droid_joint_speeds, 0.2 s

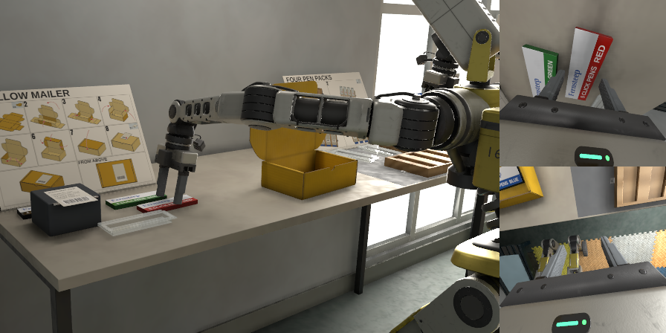R joints 147 68 -114 135 -64 93 60, 296 -239 223, 17 1 -99, 7 -100 0, 65. L joints 94 40 -114 45 -84 79 -83, 573 449 30, -1 21 -98, -100 -4 0, 65. Torso joints 305. Base. Camera -579 1168 474, 74 -63 -26, -64 -77 4

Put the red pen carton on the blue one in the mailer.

[0.00, 0.01, 0.00, 0.00, 0.00, 0.00, 0.00, 0.41, -0.09, -0.01, 0.00, -0.02, 0.00, -0.09, 0.01, 0.41, 0.000, 0.000, 0.000, 0.00]
